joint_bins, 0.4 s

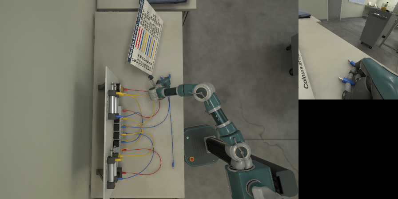R joints 85 76 -122 71 -108 87 -1, 334 -663 -4, 8 -39 -92, -98 -20 0, 1, tips 18 35 106, 19 56 108, 6 45 63, -10 43 56, -21 40 52. Torso joints 721. Camera 467 -436 1320, -1 -7 -100, -98 18 0

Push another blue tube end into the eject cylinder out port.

129 129 128 129 127 130 128 0 128 128 128 128 128 128 128 128 128 128 128 128 128 128 128 128
